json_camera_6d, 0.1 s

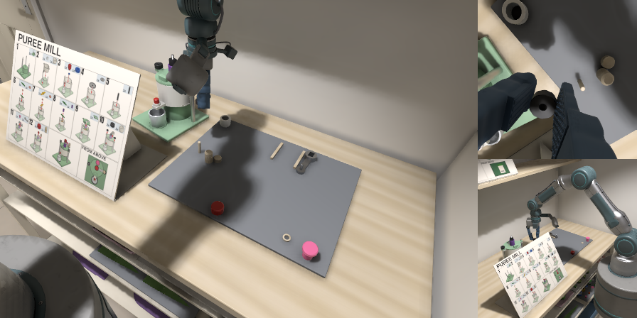R -93 -149 749, -6 73 68, 10 68 -73, 22. Base. Camera 546, 6 -73 -68
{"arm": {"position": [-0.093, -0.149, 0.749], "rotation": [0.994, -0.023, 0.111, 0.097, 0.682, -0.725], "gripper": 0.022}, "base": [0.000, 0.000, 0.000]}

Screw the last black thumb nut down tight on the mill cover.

{"arm": {"position": [-0.104, -0.199, 0.757], "rotation": [0.906, -0.245, 0.345, 0.419, 0.636, -0.648], "gripper": 0.014}, "base": [0.000, 0.000, 0.000]}
